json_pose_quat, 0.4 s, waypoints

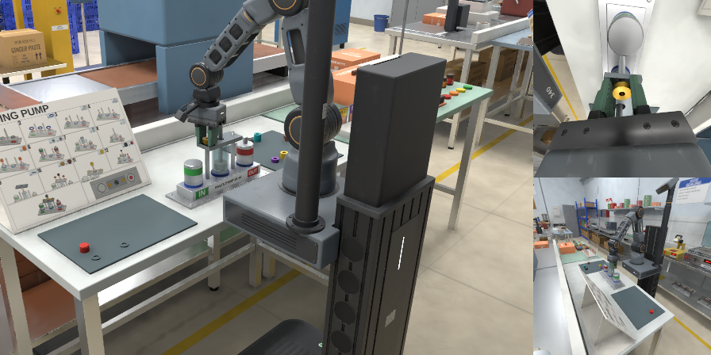R 377 64 157, 0 0 -100, 96 27 0, 25. Base. Camera -704 1056 730, 59 -69 -43, -75 -66 4
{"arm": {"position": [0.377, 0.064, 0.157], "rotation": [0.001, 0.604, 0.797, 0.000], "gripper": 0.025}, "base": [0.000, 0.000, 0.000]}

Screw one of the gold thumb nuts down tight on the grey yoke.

{"arm": {"rotation": [0.001, 0.893, 0.451, 0.000], "gripper": 0.014}}
